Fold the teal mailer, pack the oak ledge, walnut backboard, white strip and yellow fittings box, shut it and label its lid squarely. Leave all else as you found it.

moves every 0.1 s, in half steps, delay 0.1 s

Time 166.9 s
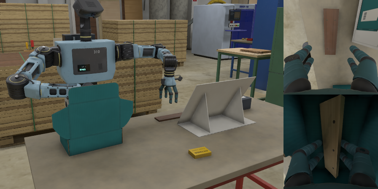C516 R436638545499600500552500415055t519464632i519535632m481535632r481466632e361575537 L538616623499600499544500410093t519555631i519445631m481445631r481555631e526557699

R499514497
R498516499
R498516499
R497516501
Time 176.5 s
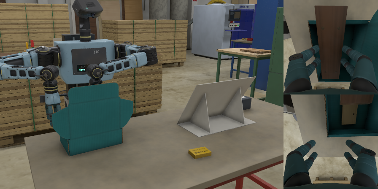C516 R395616541500600500546500411074t519455631i519545631m481545631r481455631e320558553 L440617550501600502547501412053t519534631i519465631m481465631r481534631e501550592

L487520461
L500514480
hold
hold
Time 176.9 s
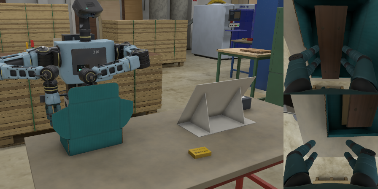C516 R395616541500600500546500411074t519455631i519545631m481545631r481455631e320558553 L437620544500600501547501412053t519534631i519465631m481465631r481534631e497552590

L499500502498500499500
hold
hold
R501498503
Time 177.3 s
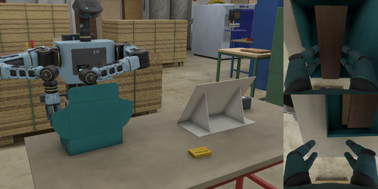C516 R395616541500600500546500411074t519455631i519545631m481545631r481455631e320558553 L437620543500600500547500412053t519534631i519465631m481465631r481534631e496552590

hold
R503496504 L503498504
R505498504
hold
R503498504
hold
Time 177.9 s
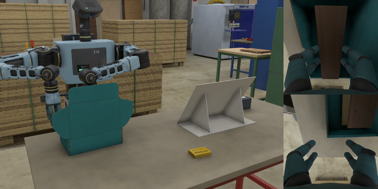C516 R396616542500600500546500411074t519455631i519545631m481545631r481455631e320558553 L437620543500600500547500412053t519534631i519465631m481465631r481534631e497552590

L501498503
hold
L501506503
L501522503e495504497
Re501496498 L501546503
L501570503
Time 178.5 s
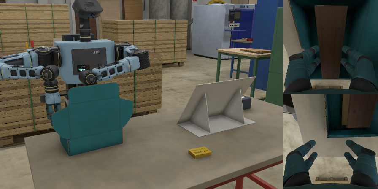C516 R396616542500600500546500411074t519455631i519545631m481545631r481455631e320558553 L437623543500600500547500412053t519534631i519465631m481465631r481534631e496553590

L501580503
L503580504
L501566503
L501548503
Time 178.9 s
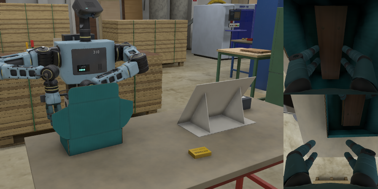C516 R396616542500600500546500411074t519455631i519545631m481545631r481455631e320557553 L437635543500600501548500412053t519534631i519465631m481465631r481534631e495558590

L501530503
hold
hold
hold
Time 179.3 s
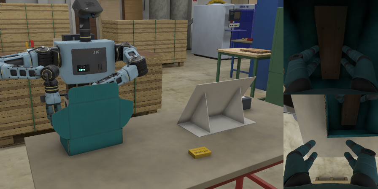C516 R396616542500600500546500411074t519455631i519545631m481545631r481455631e320557553 L438640543500600500547500412053t519534631i519465631m481465631r481534631e494561590

hold
R500488491498504499500t500492500i500508500m500508500r500492500 Lt500495499i500509499m500509499r500491499
R498476477496506498500 Lt500501500i500501500m500499500r500499500
R495456454490510498500 Lt500502500i500498500m500498500r500502500
R492436432486512496500 L501496503t500504500i500496500m500496500r500504500
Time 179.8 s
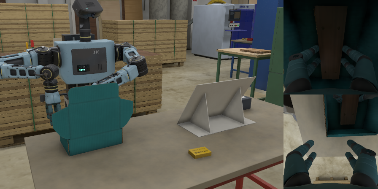C516 R396614539501600499544499410087t519448631i519551632m481551632r481449631e320557553 L438640543500600500547500412055t519536631i519464631m481464631r481535631e494561590

R490416409483516494500 L501484503t500509500i500491500m500491500r500509500
R488400393481520493500 L501464503r500509500
R486392383479522493500r500499500 L501430503t500505500i500494500m500494500r500506500
R488388380477524493500 L505402504i500498500m500498500
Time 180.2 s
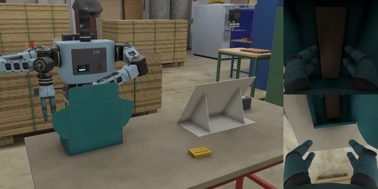C516 R394603527503600491538491408090t519447631i519553632m481553631r481447631e320554553 L437638543500600500548500412069t519543631i519458631m481458631r481542631e494561590

R496388377477524492500 L520380518500502500500e538438509
R511392377477526492500 L543378536500506500500
R548408383481526489500 L581410562500512500500
R585428394484526486500 L612450586502518501500e617466566
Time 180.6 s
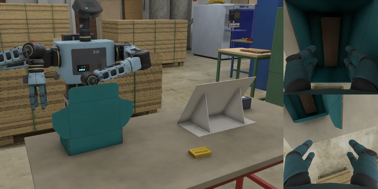C516 R394583504506598479522478405090t519447631i519553631m481553631r481447631e327552547 L441619546500600499546499411072t519544631i519456631m481456631r481544631e504550593

R622450409490524484500 L633482602503520499500e632476590
R641466420492524483500e626488438 L643496609503522499500
R637478434494522484500 L644500613503522499500
R623482445493518486500 L644500613503522499500
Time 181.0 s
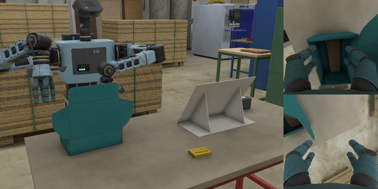C516 R412575488511596474507473404090t519447631i519553631m481553631r481447631e346550536 L462615561500600499536499407072t519544631i519456631m481456631r481544631e525546609

R594488460 L643502615503522499500
R565492475 L643502615503522499500
R536496488495500497500 L642504613503520499500
L635502607503520499500
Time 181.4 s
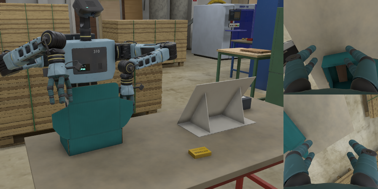C516 R426573482514595472500471404090t519447631i519553631m481553631r481447631e357549533 L485615579499600498524499403072t519544631i519456631m481456631r481544631e540547636

R504498500496500498500 L619502595504518497500
L599502581504516497500
L571502560504512497500
L548502540
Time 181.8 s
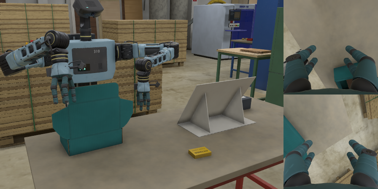C516 R428573481514594470500470405090t519447631i519553631m481553631r481447631e358549533 L502615592500600499516499401072t519544631i519456631m481456631r481544631e543549656

L525502523503504499500
hold
hold
hold
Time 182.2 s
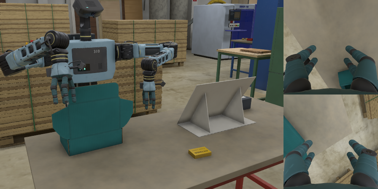C516 R428573481515594470500470405090t519447631i519553631m481553631r481447631e358549533 L508616597500600500512500401072t519544631i519456631m481456631r481544631e542550665

hold
hold
hold
R496500500
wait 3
